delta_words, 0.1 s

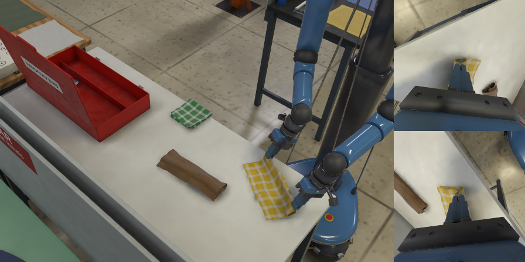R 322 1251 1075, -40 91 -12, 87 42 26, 2. L 389 1250 840, -41 91 -12, -87 -42 -25, 2. Base. Camera 1305, 2 72 69, 100 -3 0

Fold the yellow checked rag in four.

R right 13 down 15 away 4 tipaway 0 close 2 L right 14 down 16 away 4 tipleft 1 close 2 B500500500
